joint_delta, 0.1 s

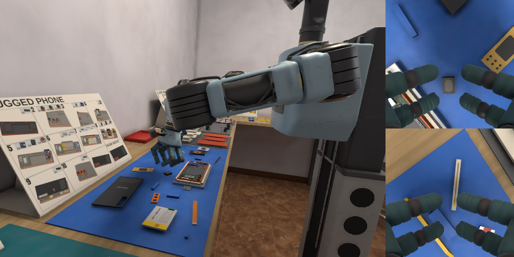R joints 89 51 -108 97 -114 70 -1, 548 -286 44, 28 -20 -94, -57 -82 0, 13, tips 19 -15 109, 19 14 109, -19 14 109, -19 -14 109. L joints 73 15 -91 89 -118 94 39, 472 41 31, 15 21 -97, 82 -58 0, 20, tips 19 18 109, 19 -18 109, -19 -19 109, -19 19 109. Torso joints 655. Base. Camera 238 708 326, 20 -96 -21, -97 -21 6

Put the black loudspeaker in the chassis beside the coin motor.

R479482503394501473487500t500500500i500499500m500500500r500501500 L500501500501500499500499t500500500i500500500m500499500r500500500 B500500500
